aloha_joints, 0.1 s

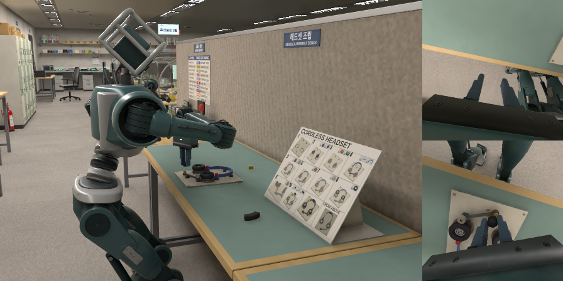R joints 75 -5 -86 103 -103 98 76, 281 109 74, 0 -1 -100, -51 86 -1, 21. L joints 110 118 -87 134 -83 111 17, 202 449 182, 0 0 -100, -1 -100 0, 37. Torso joints 328. Base. Camera -121 -1472 517, 30 93 -21, 95 -31 0
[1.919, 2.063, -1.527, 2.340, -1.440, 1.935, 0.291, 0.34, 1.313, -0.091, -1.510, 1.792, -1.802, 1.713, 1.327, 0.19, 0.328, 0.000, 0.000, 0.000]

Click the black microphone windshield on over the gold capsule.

[1.919, 2.064, -1.527, 2.339, -1.440, 1.934, 0.291, 0.34, 1.296, -0.111, -1.531, 1.766, -1.827, 1.690, 1.331, 0.09, 0.329, 0.000, 0.000, 0.000]
